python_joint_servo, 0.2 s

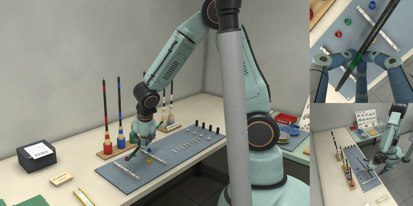R joints -32 7 130 -49 34 -122, 350 133 101, 29 -20 -94, -93 -27 -23, 7, tips 0 -17 147, 7 5 145, -7 5 146. Torso joints 161. Base. Camera -342 762 603, 67 -67 -33, -71 -71 1
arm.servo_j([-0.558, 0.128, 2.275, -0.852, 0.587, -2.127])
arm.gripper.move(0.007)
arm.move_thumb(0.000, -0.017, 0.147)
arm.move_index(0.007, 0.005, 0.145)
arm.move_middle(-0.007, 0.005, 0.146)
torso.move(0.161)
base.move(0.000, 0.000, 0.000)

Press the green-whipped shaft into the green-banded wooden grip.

arm.servo_j([-0.574, 0.115, 2.293, -1.234, 0.686, -1.962])
arm.gripper.move(0.000)
arm.move_thumb(0.000, -0.008, 0.142)
arm.move_index(0.003, -0.002, 0.142)
arm.move_middle(-0.002, -0.003, 0.142)
